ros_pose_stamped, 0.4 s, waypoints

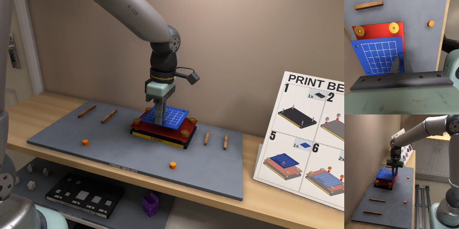R 414 -200 940, -1 0 -100, -100 7 1, 11. Camera -142 -354 1261, 87 18 -46, 25 -96 9
pose: {position: {x: 0.4140, y: -0.2000, z: 0.9402}, orientation: {x: 0.683, y: -0.731, z: -0.001, w: 0.004}}
gripper: {position: 0.0111}

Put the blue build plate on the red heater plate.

pose: {position: {x: 0.4136, y: -0.2003, z: 0.9362}, orientation: {x: 0.681, y: -0.732, z: -0.002, w: 0.002}}
gripper: {position: 0.0000}
